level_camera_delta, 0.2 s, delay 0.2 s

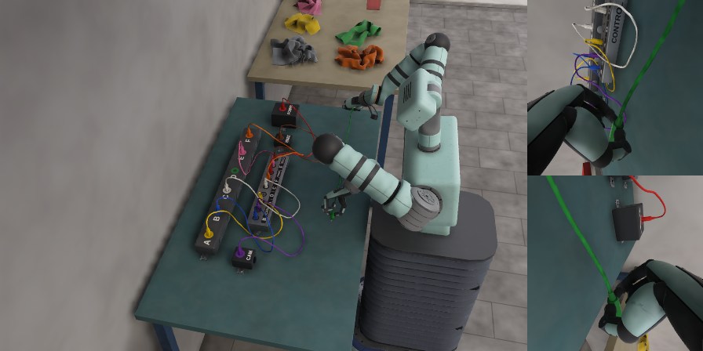R 313 1347 1801, 10 82 57, -98 -3 22, 3, tips 15 27 90, 15 49 92, 5 37 53. L 168 1346 1189, -14 82 -56, 98 3 -21, 3, tips 14 -27 90, 15 -49 92, 5 -37 53. Base. Camera 2275, -4 69 72, 100 5 0

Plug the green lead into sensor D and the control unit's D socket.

R456490473492501503497t501507497i501493497m500500501 L491481517510500498497t502483491i504515490m500500500 B500500500
